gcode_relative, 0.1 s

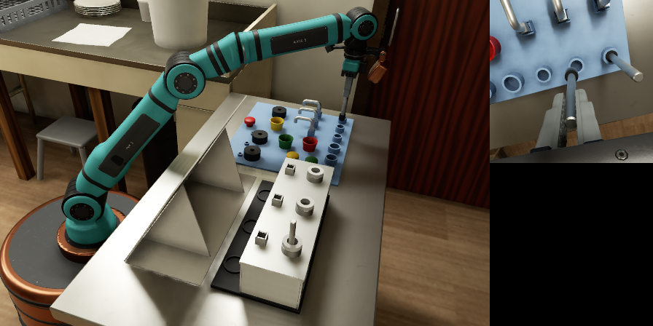R 877 397 165, 0 0 -100, 7 100 0, 11. Base. Camera 914 -887 748, -23 78 -58, 95 31 3

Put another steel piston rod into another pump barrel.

G91 G1 X-1.0 Y-21.9 Z8.8 A0.0 B0.0 C0.3 S0.0
